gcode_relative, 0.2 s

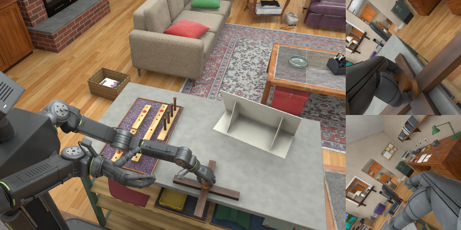R 559 22 537, 68 73 -1, 72 -68 -15, 81, tips 13 -10 103, 18 89 104, 3 90 105, -11 90 102, -24 88 86. L 696 337 44, 11 12 -99, -99 3 -11, 23, tips 13 -21 104, 18 -58 104, 3 -55 105, -11 -52 102, -23 -53 92. Base. Camera 797 -399 1165, -25 69 -68, 94 33 -1

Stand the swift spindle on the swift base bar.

T2 G91 G1 X-0.3 Y0.7 Z-0.3 A0.0 B0.0 C0.0 S7.6
T2 M100 (thumb) 0.8 -0.3 0.1
T2 M100 (middle) 0.4 1.1 -1.0
